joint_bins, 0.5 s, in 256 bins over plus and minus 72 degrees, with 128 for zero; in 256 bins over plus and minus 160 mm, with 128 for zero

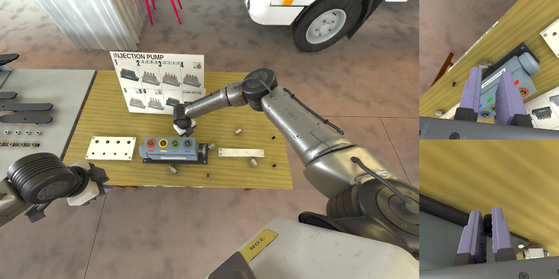R joints 73 22 -112 75 80 -59 -125, 551 -128 63, 1 0 -100, 7 -100 0, 11. L joints 103 49 -111 124 90 -76 -17, 424 204 319, 0 0 -100, 100 -2 0, 20. Torso joints 447. Base. Camera 207 -33 791, 31 -21 -93, -57 -82 0

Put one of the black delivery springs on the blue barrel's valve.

143 137 133 158 130 114 170 0 128 128 128 128 128 128 128 54 129 128 128 128
